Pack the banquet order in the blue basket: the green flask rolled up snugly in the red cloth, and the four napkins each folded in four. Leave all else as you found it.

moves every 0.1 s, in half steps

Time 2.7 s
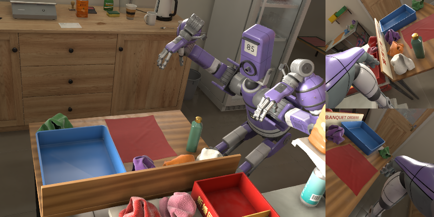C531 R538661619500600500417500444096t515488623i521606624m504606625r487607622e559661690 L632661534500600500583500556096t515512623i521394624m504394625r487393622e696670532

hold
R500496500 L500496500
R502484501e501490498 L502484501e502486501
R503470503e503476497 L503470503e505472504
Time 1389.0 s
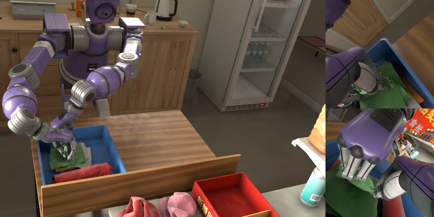C531 R444712497527596501590475536000t515536626i522551626m504551627r487547621e388668552 L436712517521598497591481537000t513464625i520451625m504450626r488453622e487654587

R494508498501500498500
R498504499 L497502500
hold
hold
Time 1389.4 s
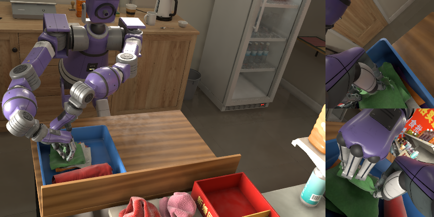C531 R443712497527596502590474536000t515536626i522551626m504551627r487547621e389668552 L436712517521598497591481537000t513464625i520451625m504450626r488453622e486655587

L498500499
R498498499499500502500t501515495i499496498m500497497r500504501 Lt503487495i501504498m501500498r499495501
R496500499t500502498i499507500m500507499r500508500 L496500499500500503500t502499498i501492501m500492499r499488501
R494500498497500503500t500493498i499513500m500513499r499520502 L494500498499500504500t502506499i501485500m500487500r500485501
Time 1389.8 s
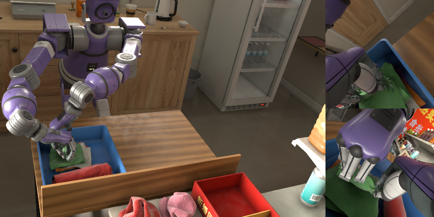C531 R443712496526596501590475536002t515537625i521554626m504555626r487553622e388668552 L435712516520598497591482537002t514464624i521449626m504445625r487445622e485655587

R491500498499500504500t500491499i500515500m500513499r500515501 L493500496498500506500t502508500i500483500m500487500r501490499
R490498496498500506500t500491500i500510499r501509499 L491500495498500506500i500485499m500492500r501492499
R488500495498500506500t500496500i500503499m500503500 L491500495498500506500i500495500m500497500
R491500495498500506500 L490500496498500506500t500501500
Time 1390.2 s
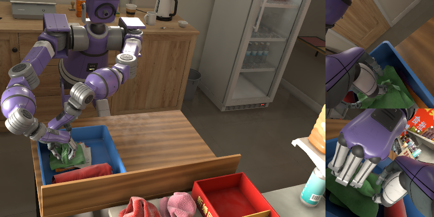C531 R441712495523597500591479537022t515528624i521566625m504566625r488565621e388667552 L433712515516599495592487537023t515472625i521433626m504434625r488435622e485656587

R491500495498500506500 L490500496496500507500
R490500496498500506500 L490500496496500507500
R490500496498500506500 L490500496496500507500
R490500496498500506500 L490500496498500506500
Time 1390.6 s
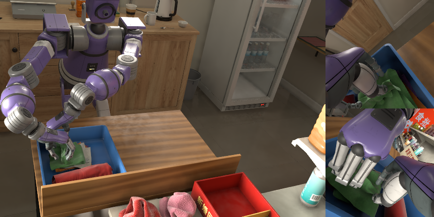C531 R439712495519598498591483537022t515528624i521565625m504566625r488566621e387666552 L431712515511599493592492537022t515472624i521435626m504434625r488434622e486657587

R493500496498500506500 L493500496499500504500
R494500498 L494500498499500504500
hold
hold
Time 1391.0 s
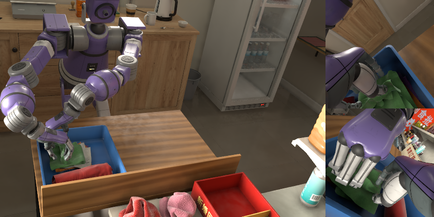C531 R438712494517599497592486537022t515528624i521565625m504566625r488566621e387665552 L430712514509599492593495538022t515472624i521435626m504434625r488434622e486658587

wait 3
R502488501500500503500t500502500i500499500m500497500r500498500 L503490500t500497500i500504500m500503500r500503500
R506480502499500504500t500505500i500497500m500495500r500496500 L507480501500500503500t500497499i500503499m500501499r500506500
R509478502498500506500i500497500 L509478502502500504500t500492498i500505498m500502499r500506500
R513486503498500506500i500497500 L513484503502500504500t500499500i500501500m500501500r500502500
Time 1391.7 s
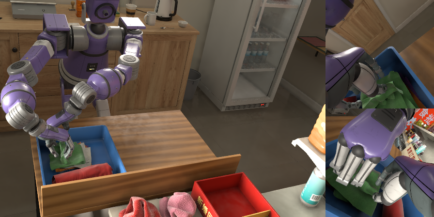C531 R438709494514599496592488537015t515532624i521563625m504562625r488562621e387664552 L431709514507599492593496538016t515468624i521439625m504436625r488440622e488657587

R519492506498500506500t500503499i500499500m500498499 L517492504t500497500i500502500r500503500
R523498507498500506500t500500501m500499500e497496500 L523498507500500503500t501493498i500505499m500502499r500498500
R528500508498500506500t500502500m500499500e501496498 L528502508499500504500t500501500i500500501m500502500
R532502509499500504500t501507498i500496499m500498499e506496500 L529502509t499500500i500499500m500501500
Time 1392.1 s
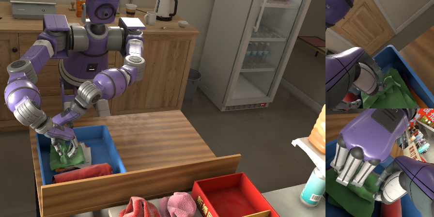C531 R443709496509599495593493537012t515533624i521562625m504560625r488562621e387663552 L435709516505600492593498537008t516463623i521442625m504438624r488439622e495657588

R529502509497500503500t500499500i500499500m500501500 L528502508t500496499i500502499m500501500
R522506508498500506500 L523504507500500503500t500502501i500501500m500499500
R516510506 L516508506t500498500i500502500m500501500
R513514503500500503500 L511514502t501494498i500504499m500503499
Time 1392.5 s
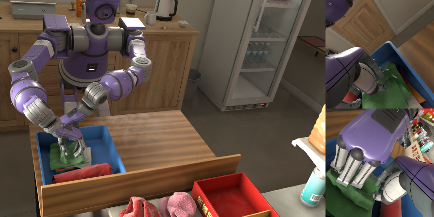C531 R448709497506600493593497538012t515533624i521561625m504561625r488562621e388663551 L440709517503600492593500537009t515464623i521442625m504438625r488438622e502658589

R507520501502500504500 L507520501502500501500t500503501i500497501m500501501
R504524501 L504524501i500496501
R503516503 L503516500m500499501
hold
